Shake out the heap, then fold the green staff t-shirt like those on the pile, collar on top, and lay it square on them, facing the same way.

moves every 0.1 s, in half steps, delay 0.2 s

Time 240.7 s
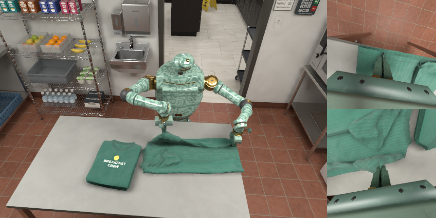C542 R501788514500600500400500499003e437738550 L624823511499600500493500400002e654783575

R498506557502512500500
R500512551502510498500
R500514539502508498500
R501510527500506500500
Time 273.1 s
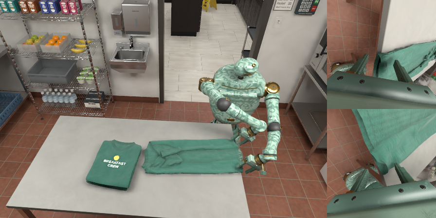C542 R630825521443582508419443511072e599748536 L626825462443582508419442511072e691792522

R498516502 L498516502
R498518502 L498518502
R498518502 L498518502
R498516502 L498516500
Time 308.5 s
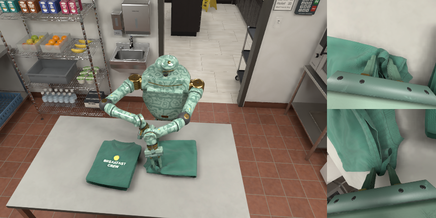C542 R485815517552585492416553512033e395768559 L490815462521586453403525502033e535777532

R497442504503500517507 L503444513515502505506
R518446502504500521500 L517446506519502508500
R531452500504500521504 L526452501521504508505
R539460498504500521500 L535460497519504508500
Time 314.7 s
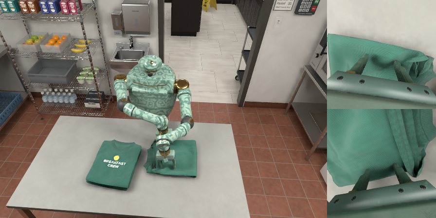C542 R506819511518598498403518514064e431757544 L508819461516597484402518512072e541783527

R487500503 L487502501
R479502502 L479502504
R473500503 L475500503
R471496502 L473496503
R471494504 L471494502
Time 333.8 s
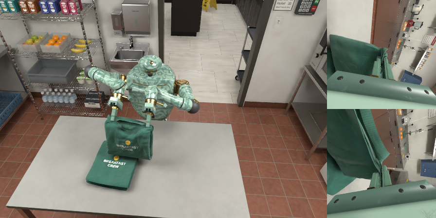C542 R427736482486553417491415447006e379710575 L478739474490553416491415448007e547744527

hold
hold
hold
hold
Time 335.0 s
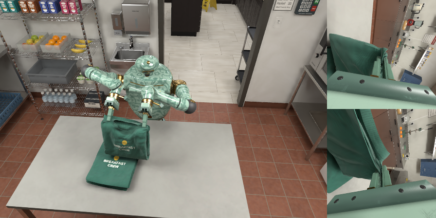C542 R415736482486553417491415447006e367709574 L466739474490553416491415448007e535744526

B509459500
B506472500
hold
hold
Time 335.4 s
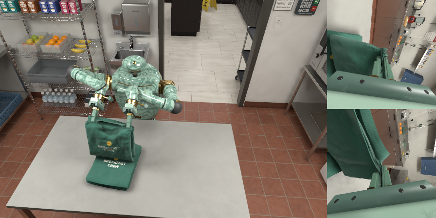C542 R397736481486553416491415447006e352710573 L448739473491553416491415448007e520744525

hold
hold
hold
hold
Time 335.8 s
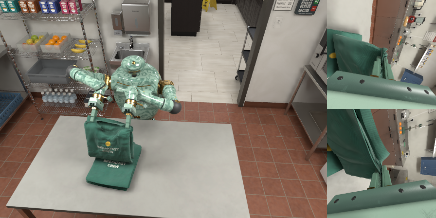C542 R398736481486553416492415447006e349710573 L449739472490553416492415448007e517744525

hold
hold
hold
hold
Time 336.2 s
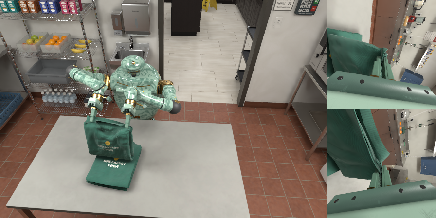C542 R397736480486553416492415447006e349710573 L448739472490553416492415448007e517744525

hold
hold
hold
hold
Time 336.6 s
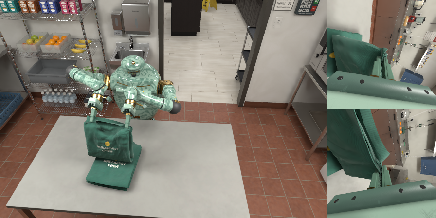C542 R397736480486553416492415447006e349710573 L448739472490553416492415448007e517744525

hold
hold
hold
hold
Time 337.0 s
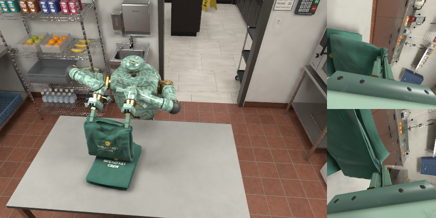C542 R397736480486553416492415447006e349710573 L448739472490553416492415448007e517744525

hold
hold
hold
hold
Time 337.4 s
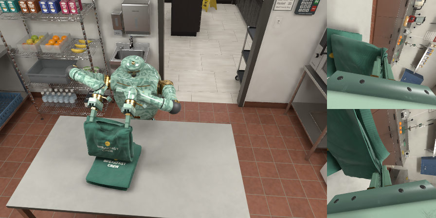C542 R397736480486553416492415447006e349710573 L448739472490553416492415448007e517744525

R498498491 L500498492
R496498481 L498496481498500502500
R494500468498500502500 L494496468
R492500460496500501500 L492494461498502502500
R492500458496500501500 L492494458
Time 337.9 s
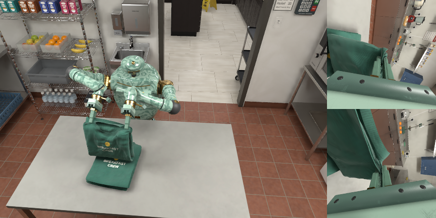C542 R396736476486553416492415448006e350711571 L447739468490552415492415448007e515745525

R492500458496498501500 L493494456495502503500
R493500456496498501500 L492494458495502503500
R491498455494500501500 L492494458496502501500
R491500457 L493496456496502501500
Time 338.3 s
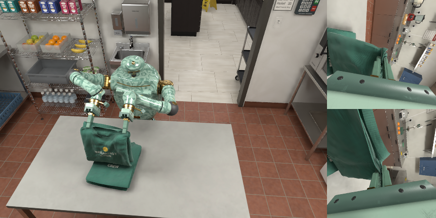C542 R395737467487551415492414450006e352714566 L446738459488551415492414450007e512747524

R491500457496500499500 L493496456495502503500
R493500456496500501500 L493496456
R493500456494500501500 L492496458495500503500
R491500457494500501500 L492496458494500501500
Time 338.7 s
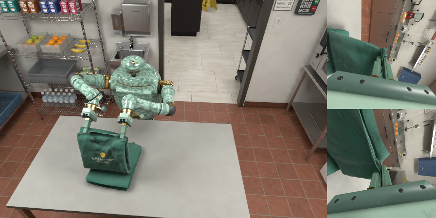C542 R393737457486549414492413452006e356718561 L444738449487549414492413451007e507748523

R491502457494500501500 L492498458494500501500
R493502456 L492498458494500501500
R493500456493500503500 L493498456493500503500
R492502458 L493498456493500503500
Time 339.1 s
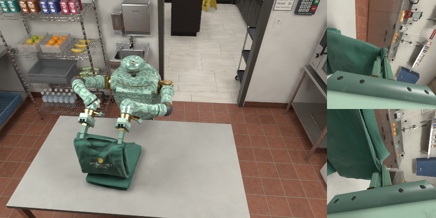C542 R391738448486546412492411455006e359721558 L442738440487547413493412454007e504747523

R492502458494500501500 L492500458494500501500
R493502456 L492500458494500501500
R492502458494500501500 L492500458493500503500
R493502466 L493498466
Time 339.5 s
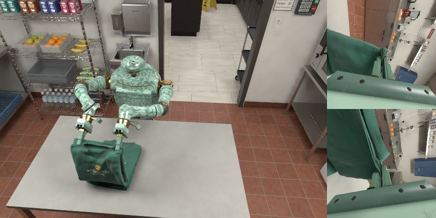C542 R390739437486543411493410458006e367727551 L441739429487543411493410457007e495746524

R495500476496500501500 L495498476496500501500
R498498489
L500496498
hold
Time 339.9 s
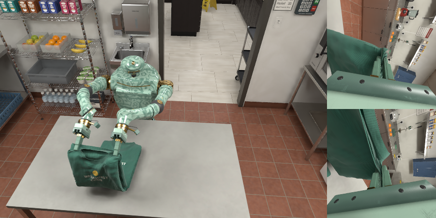C542 R389739431486541410493409460006e371731548 L440740424486541410494409459007e489744526

hold
hold
hold
R500496502
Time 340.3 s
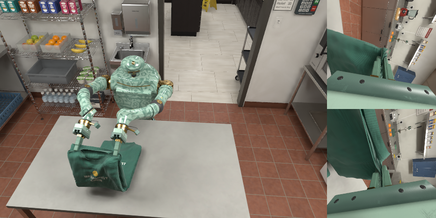C542 R389739431486541410493409460006e372731548 L440739423486541410494409460007e489744526

hold
hold
hold
hold
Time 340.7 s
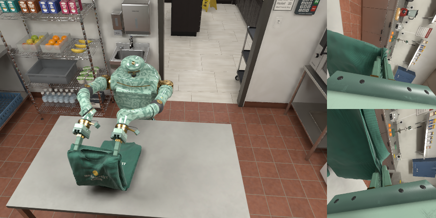C542 R389739431486541410493409460006e372731548 L440739423486541410494409460007e489744526

hold
hold
hold
hold
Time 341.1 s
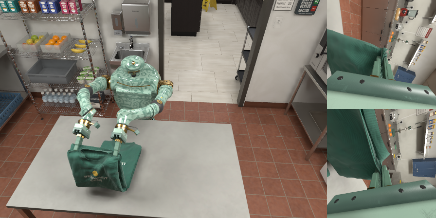C542 R389739431486541410493409460006e372731548 L440739423486541410494409460007e489744526

hold
hold
hold
R504506503 L504508503
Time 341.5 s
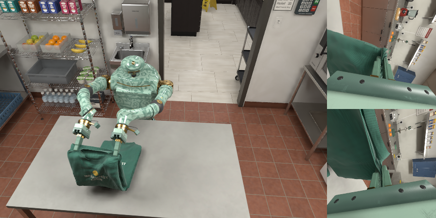C542 R389739431486541410493409460006e372731548 L440739423486541410494409460007e489744526

R507518506500500500500 L505518503500500500500
R509530506502500500500 L509530506502500500500
R510536510504500501500 L512536511504500501500
R510534520504500499500 L512538521504500499500
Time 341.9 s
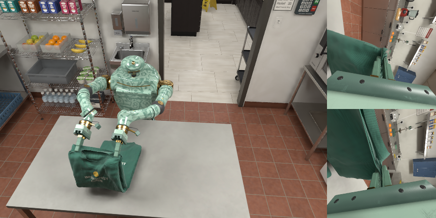C542 R390743432486541410493409459006e370732548 L441743424486542410494409459007e492747525

R508530532504500499500 L508530532504500499500
R506526540506500499500 L504526538504500499500
R506526540506500499500 L506528540506500499500e538518496
R504528538506500499500 L506528538
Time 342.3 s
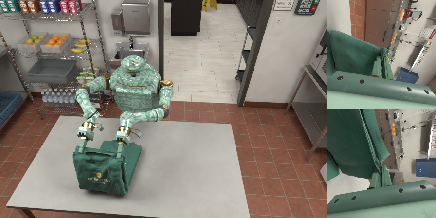C542 R391750436486544411493410457006e366731549 L442750428487544411493410456007e498752523

R504528538506500499500 L504530538506500499500
R506528538 L504528538506500499500
R507528536504500499500 L504528538506500499500
R507530536506500499500 L507530536506500499500
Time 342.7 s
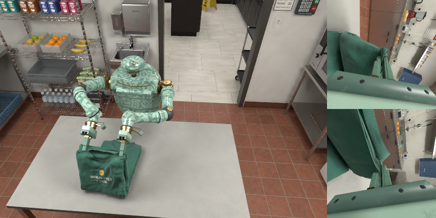C542 R392756444486548413492412453006e360729552 L443756436487548413492412453007e505757522

R505530536506500499500 L507530536506500499500
R504530538506500499500 L505530536506500499500
R505530536506500499500 L505530536506500499500
R505530536506500499500 L505532536506500499500
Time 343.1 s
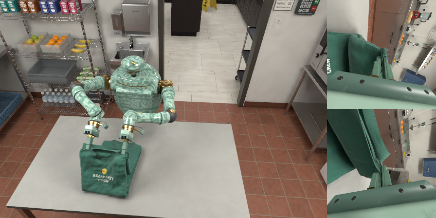C542 R393763452487551415492414450006e355729554 L445763444487552415492414449007e510761522

R505532536506500499500 L505532536506500501500
R505532536506500499500 L503532535506500499500
R505532534506500499500 L505532536506500499500
R505532534506500499500 L505532534506500499500
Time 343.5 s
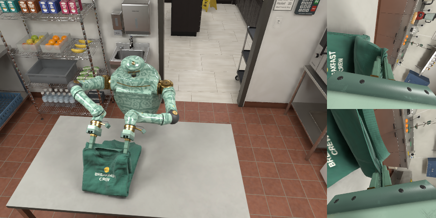C542 R394771460487555418491417445006e351729557 L445771452487556418491417445007e515766523

R505532534506500499500 L505534534506500499500
R505532534506500499500e492496507 L503532533506500499500
R503534535506500499500 L503534535506500499500
R505532536506500499500 L505532536506500499500
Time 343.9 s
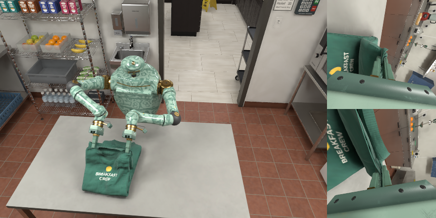C542 R395778467488559420490419442006e349729558 L446778459487559420491419442007e519770524

R505532534506500499500 L505532536506498499500
R505532534506500501500 L505532534506498499500
R503534533506500501500 L503532533506500499500
R505532534506500499500 L505532534506500499500
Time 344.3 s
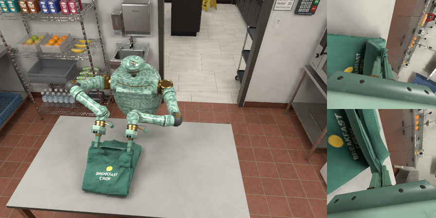C542 R396784473488562422490421439006e347729558 L447784466488562422491421439007e520772524

R505532534506500499500 L505532536506500499500
R505532536506500499500 L505532536504500499500
R505532536506500499500 L503532533504500499500e511508504
R505534536506500499500 L503532533506500499500
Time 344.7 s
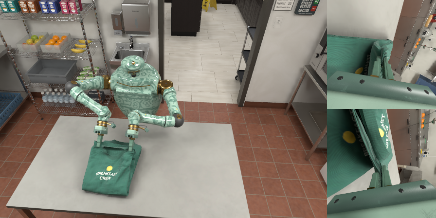C542 R397792481488565425490424436006e346731559 L448792474488565425490424436007e523776526

R503532533504500499500 L505532536506500499500
R505532534504500499500 L505534536506500499500
R505532534506500499500 L505532536506500499500
R505532536506500499500 L505530536506500499500
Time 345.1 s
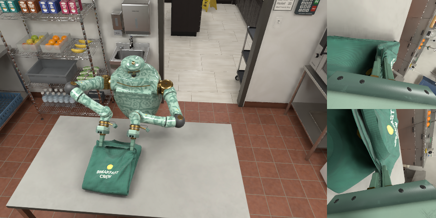C542 R398798488489568427489426433006e345732558 L449799480489568427490426433007e525778527

R503530533 L505530534504500499500
R504526529504500499500 L503526527504500499500
R504518521 L502518521
R502508511 L501508513
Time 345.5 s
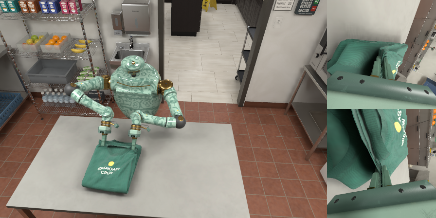C542 R399805494489570429489428431006e344735558 L450805487489570430489429431007e527781528

L501502506502500500500
hold
hold
hold
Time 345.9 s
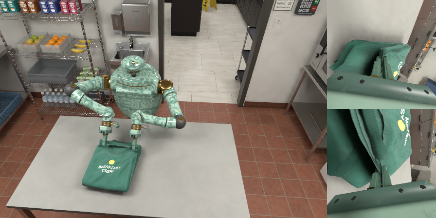C542 R399807496489571430489429430006e344736558 L450807489489571430489430430007e527782528

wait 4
R499500504
R501502506 L501502506
R502506511498500502500 L502506511498500500500
R503512517 L503512517496500501500
R502514521496500501500 L502514521496500501500
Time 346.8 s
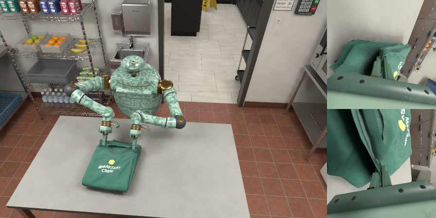C542 R399807497489571430489429430006e344736558 L450807489489571430489430430007e527782528

R501516523 L501514523496500501500
R501516523496500499500 L501514523
R502512519496500499500 L502514519498500500500
R501510515498500502500e507500495 L501510515498500500500
